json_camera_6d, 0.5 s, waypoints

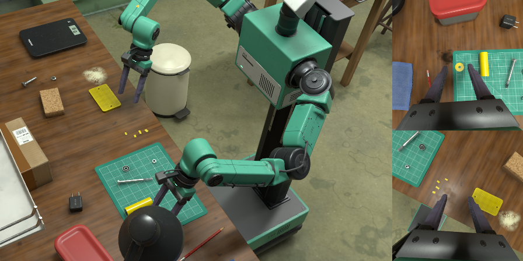R -219 -116 1584, -31 82 48, -81 -49 33, 52. L -99 231 1320, -47 75 47, -56 -67 49, 50. Camera 1236, 9 -65 -75
{"right": {"position": [-0.219, -0.116, 1.584], "rotation": [-0.507, 0.282, -0.815, -0.806, -0.491, 0.331], "gripper": 0.052}, "left": {"position": [-0.099, 0.231, 1.320], "rotation": [-0.679, 0.037, -0.734, -0.564, -0.666, 0.489], "gripper": 0.050}}

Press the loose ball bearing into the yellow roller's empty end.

{"right": {"position": [-0.219, -0.118, 1.586], "rotation": [-0.506, 0.277, -0.817, -0.805, -0.491, 0.332], "gripper": 0.049}, "left": {"position": [-0.123, 0.254, 1.334], "rotation": [-0.683, 0.094, -0.724, -0.603, -0.632, 0.486], "gripper": 0.050}}
